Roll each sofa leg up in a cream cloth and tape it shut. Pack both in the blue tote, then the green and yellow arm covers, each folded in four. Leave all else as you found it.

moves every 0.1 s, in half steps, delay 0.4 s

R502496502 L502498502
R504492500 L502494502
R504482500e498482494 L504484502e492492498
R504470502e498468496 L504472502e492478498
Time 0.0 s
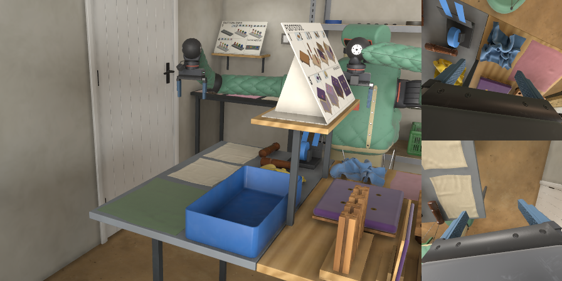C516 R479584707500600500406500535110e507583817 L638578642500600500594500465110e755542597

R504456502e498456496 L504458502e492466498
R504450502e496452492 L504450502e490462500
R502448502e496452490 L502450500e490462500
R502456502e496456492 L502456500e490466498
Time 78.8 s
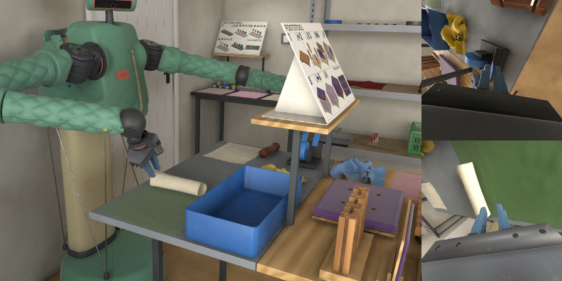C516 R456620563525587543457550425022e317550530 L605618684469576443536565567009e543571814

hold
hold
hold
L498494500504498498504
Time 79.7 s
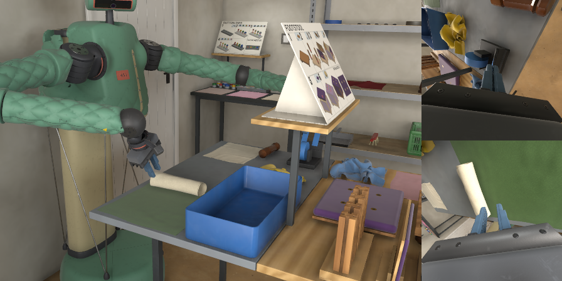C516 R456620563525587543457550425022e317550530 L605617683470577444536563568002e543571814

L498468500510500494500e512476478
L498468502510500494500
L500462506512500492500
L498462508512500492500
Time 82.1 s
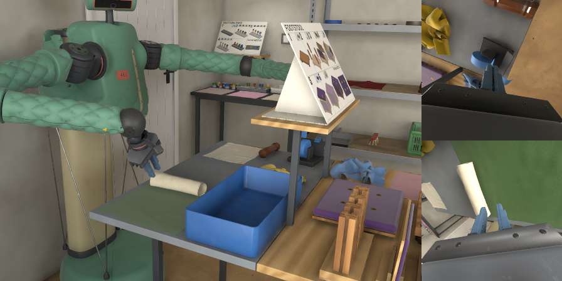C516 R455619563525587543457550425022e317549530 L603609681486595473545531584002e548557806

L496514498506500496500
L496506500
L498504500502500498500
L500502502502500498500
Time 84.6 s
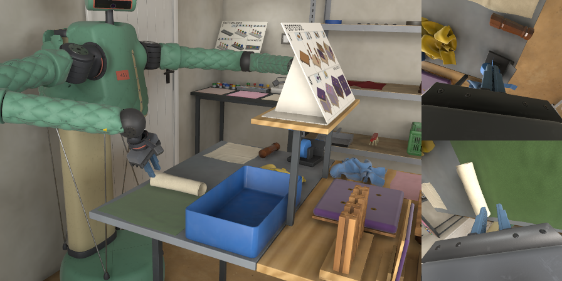C516 R456620563525587543457550425022e317550530 L585599678491598481546521586002e548551807

L410500463484500510500e500522494
L409504457482500510500e502526486
L413506455482500510500
L409510453482500510500
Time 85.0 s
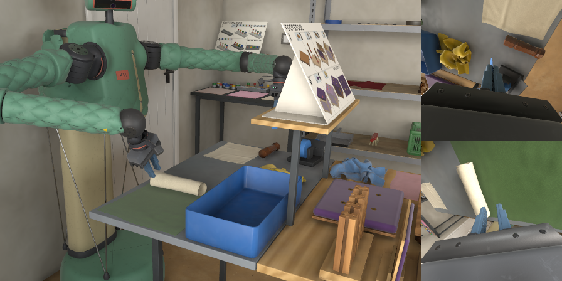C516 R456620563525587543457550425022e317550530 L567597671487596474546529584002e548552809

L411510451482500510500
L411514451482500510500
L413512451482500510500e504534468
L413514447482500510500
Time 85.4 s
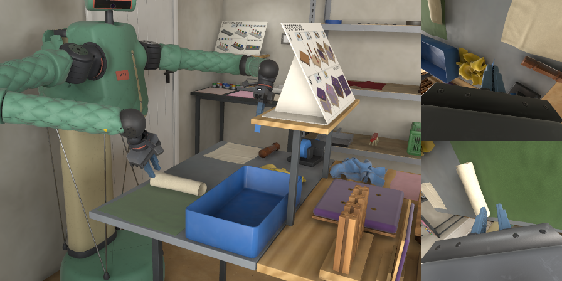C516 R456620563525587543457550425022e317550530 L548598661480591463543542580002e547556808

R500496504500500500485 L417516445482500510500
R504498510498500500500 L417518443482500510500
R508498516496498502478 L419518443482500510500
R510496522496498502500 L425518445482500510500e499546448
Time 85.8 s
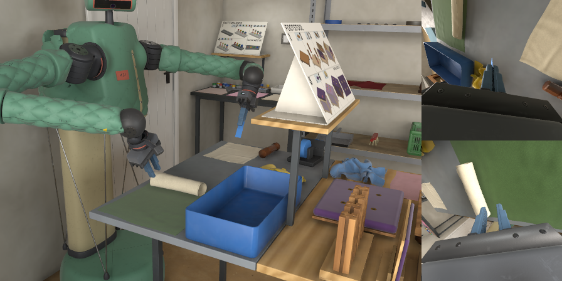C516 R456620563525587543457550425022e317550530 L528602649474584452540555574002e548563803

R512496524496500502500 L425520445482500510500e497548448
R512498528494500502500 L427518443484500508500e497550444
R512500530494498504500 L429520443484500508500e493556442
R514498532494498504500 L433520445484500508500e491554444
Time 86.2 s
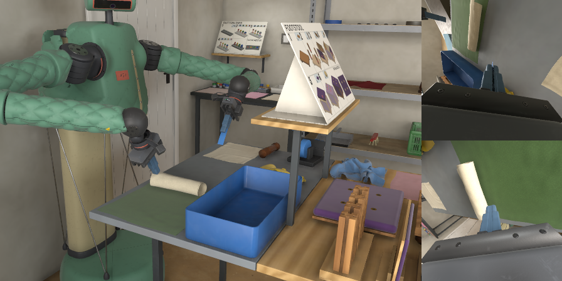C516 R457620565524587542457549424000e319551529 L511606636468575442535566566002e549573794

R516498532494500504500e538510488 L439522447484500508500
R516498534494500504500 L443522447486500508500
R516496532492498502500 L447520447486500508500
R514500530492498502500 L451518451486500506500
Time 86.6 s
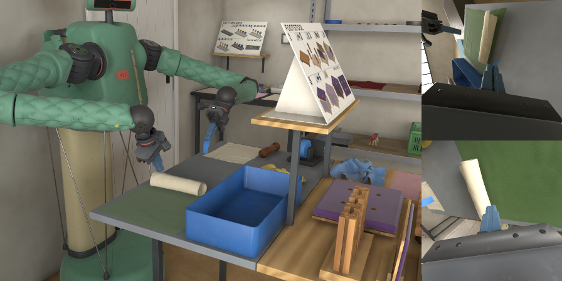C516 R460620570522589539457545422000e323553528 L496611624464565433531576558002e548583783

R514498530494498504500 L455518453488498506500
R512498528496500504500 L461518455490498506500
R512498526496500502500 L467520460494500504500
R510498522496498502500 L472518464
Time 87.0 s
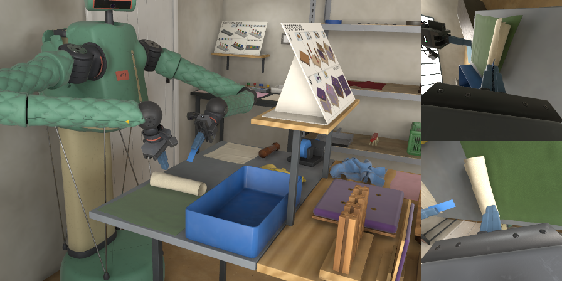C516 R463620576520592535456540420000e330555526 L485616613460557428527582550002e545594772

R508498518496498502500 L476518470498500500500
R504498512 L486508484
L496500496
hold
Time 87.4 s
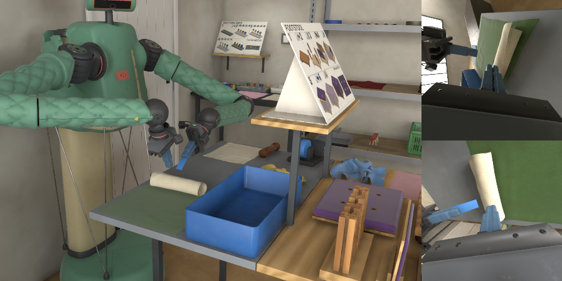C516 R466621582517593532456536418000e337557525 L476621601459550424524586544002e541603763

hold
L496502502
L494508502
R500500504 L490512500
R500506506 L490514500
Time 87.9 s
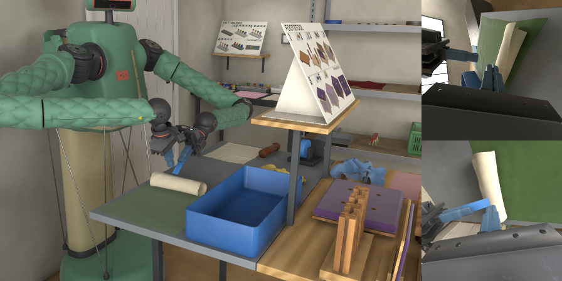C516 R467621584516594530456534417000e340558525 L473623598459550424524587544002e539606758

R498514510 L490512500
R498520510 L492508502
R498524512
R498526512 L498498502
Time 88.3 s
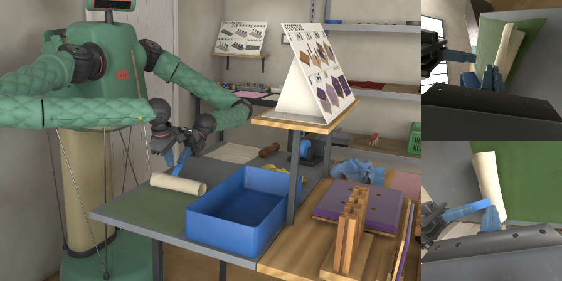C516 R467621584516594530456535417000e340558525 L472625597459550424524587544002e538608757

R500528514
R502526512
R502524512
R502520510
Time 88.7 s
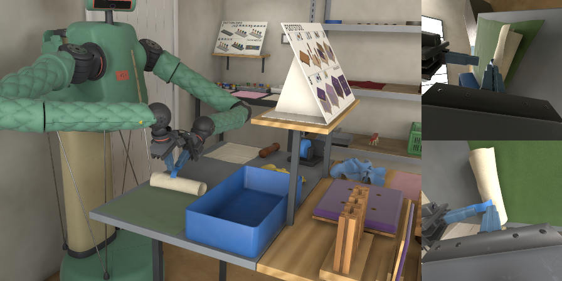C516 R467626586516594531456535417000e340560525 L471627597459550424524587544002e537610757

R500514508
R500508506
R500504504
hold
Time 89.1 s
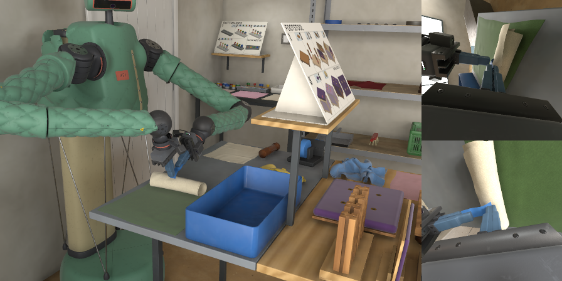C516 R467632588516594531456535417000e342563525 L471627597459550424524587544002e537610757

hold
hold
hold
hold
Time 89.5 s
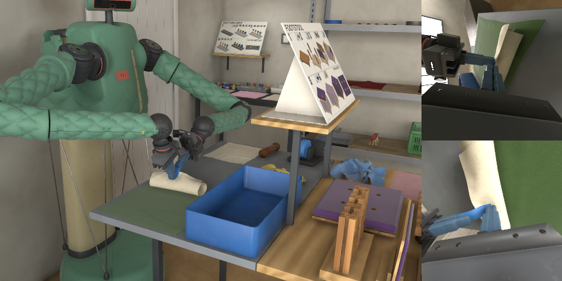C516 R467635589516594531456535417000e343564525 L471627597459550424524587544002e537610757

L498496504500500500512
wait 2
L500498502
hold
R500502502504500498500 L502492508e506488500
R500502502508500496500 L506486516
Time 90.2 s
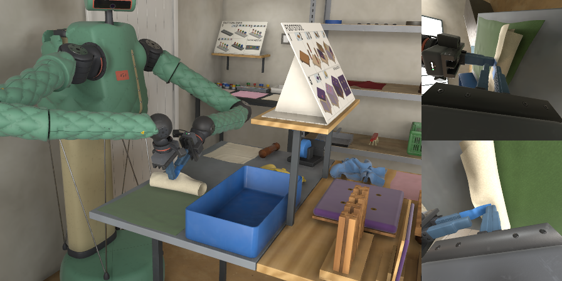C516 R467635589516594531456535417000e343564525 L471627597459550424524587544014e537610757

R498502502510500494500 L508484520
R498500502510500494500 L508484522
R498498500510500494500 L510482520
R498498500510502494500 L508486518
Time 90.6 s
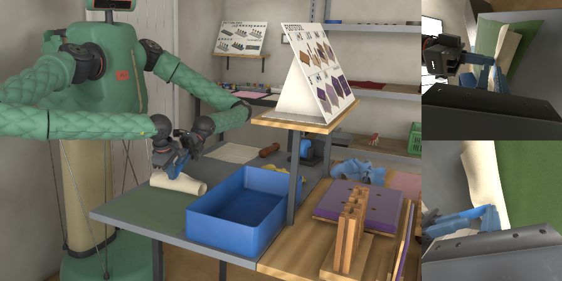C516 R467635589517593533457537418000e342564525 L472627598459550424524587544014e538609757

L502492510
R500496502
hold
hold
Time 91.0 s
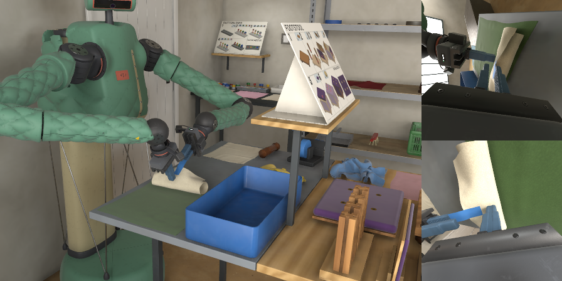C516 R467635589521589540459545421000e339563526 L474624602459550424524587544014e539606762

hold
R498488504494498502500 L498500504
R496478504490498506500 L500504504
R498474506488500508500 L500506506
R500478506488500506500 L500506506
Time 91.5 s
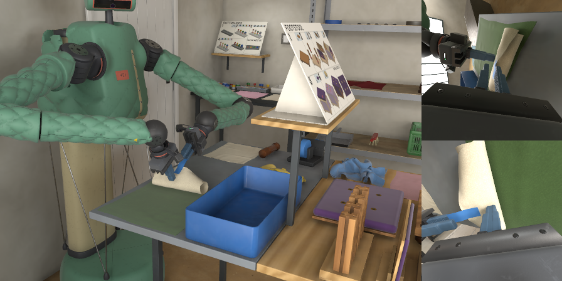C516 R467635588522588541458547422000e337563526 L474624602459550424523587544014e539606762

R502482508488500506500 L498504502
R506488514488500506500 L498504500
R508496520488500506500 L498506500
R508500522486500508500 L498506502
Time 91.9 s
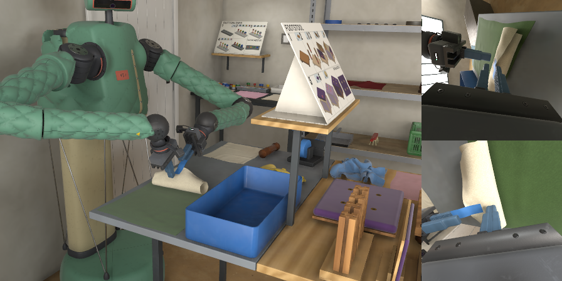C516 R467632589519591536457541419000e339563525 L474625603459550424524587544014e539606763

R508508520486500508500 L498506502
R506516514486500508500 L498506502
R502518508486500508500e542512499 L498504500
R500516504490500506500e532504498 L498502500
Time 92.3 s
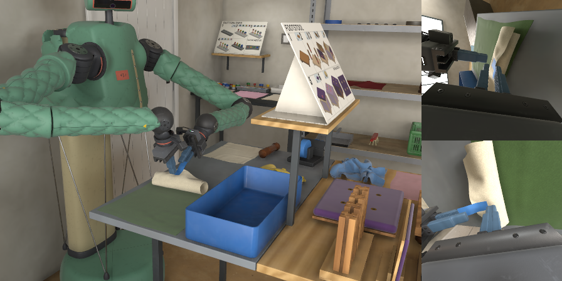C516 R468630591515595528456532416000e345564525 L474626603459550424524587544014e539607763

R500508502494500502500e518506500
hold
L498498502
hold
